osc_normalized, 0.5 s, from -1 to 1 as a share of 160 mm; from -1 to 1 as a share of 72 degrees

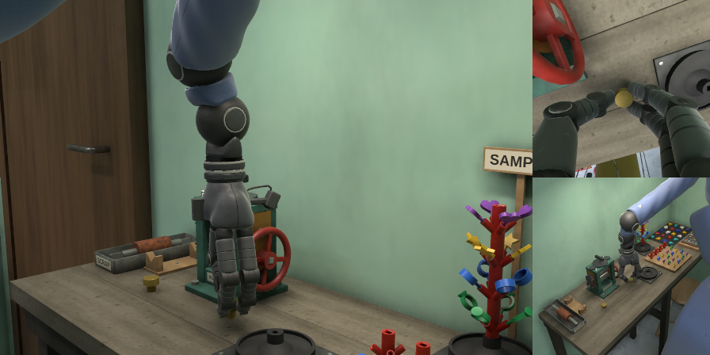R 618 -121 864, 0 -4 -100, -20 -98 4, 16, tips 0 -19 176, 15 19 178, -15 19 178. Camera 226 -844 1172, 53 83 -15, 84 -54 -1

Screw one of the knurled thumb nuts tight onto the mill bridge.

[-0.005, 0.006, 0.452, 0.003, 0.000, 0.000, 1.00, 0.000, 0.028, -0.013, 0.000, -0.023, -0.010, 0.000, -0.020, -0.006]
